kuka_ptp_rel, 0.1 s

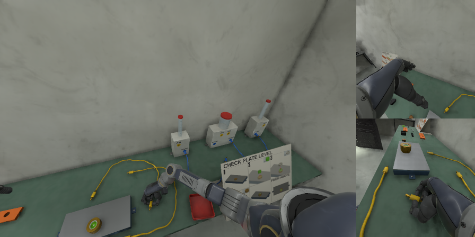R joints 18 31 -65 53 78 -59 -46, 404 36 -5, -42 19 -89, 41 91 0, 2, tips 19 34 105, 20 57 107, 6 44 71, -10 40 64, -21 39 57. L joints 84 55 -48 124 39 -93 57, 440 421 421, 47 -12 -87, -62 -75 -23, 96, tips 15 12 123, 21 -106 124, 4 -106 125, -13 -107 122, -28 -104 102. Torso joints 699. Base. Camera 116 -25 774, 76 -24 -61, -30 -95 0

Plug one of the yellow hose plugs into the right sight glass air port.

R: PTP_REL {A1 -0.02, A2 0.02, A3 0.02, A4 -0.05, A5 0.03, A6 0.00, A7 -0.04}
R: GRIP(0.0)
R: SET_thumb({thumb_x 0.1, thumb_y 0.9, thumb_z -0.3})
R: SET_middle({middle_x 0.0, middle_y 0.0, middle_z -1.2})
R: SET_ring({ring_x 0.0, ring_y -0.1, ring_z -1.0})
R: SET_little({little_x 0.4, little_y 0.6, little_z -0.9})
